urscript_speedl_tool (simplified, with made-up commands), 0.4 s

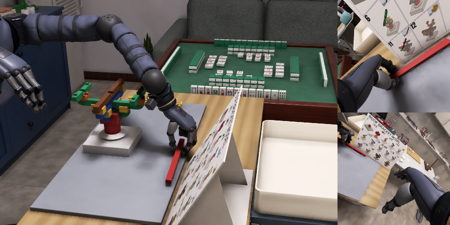R -346 414 1000, 0 100 0, 96 0 -28, 96, tips 15 -12 123, 21 106 124, 4 106 125, -13 107 122, -28 104 102. L 15 709 1308, -14 99 3, -97 -14 21, 11, tips 16 -33 124, 24 -60 125, 6 -59 126, -10 -40 63, -21 -40 57. Camera 743, -1 41 91, 100 2 0

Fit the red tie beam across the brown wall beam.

right: speedl(in_tool([0.000, 0.000, 0.000, 0.00, 0.00, 0.00]), a=5)
right: rq_move(0)
right: set_thumb([0.000, 0.000, 0.000])
right: set_index([0.000, 0.000, 0.000])
right: set_middle([0.000, 0.000, 0.000])
right: set_ring([0.000, 0.000, 0.000])
right: set_little([0.000, 0.000, 0.000])
left: speedl(in_tool([-0.004, 0.038, -0.164, 0.00, -0.03, 0.14]), a=5)
left: rq_move(255)
left: set_thumb([0.000, 0.000, 0.000])
left: set_index([-0.003, 0.004, -0.002])
left: set_middle([0.001, 0.003, 0.000])
left: set_ring([0.000, 0.000, -0.007])
left: set_little([-0.001, 0.000, -0.004])
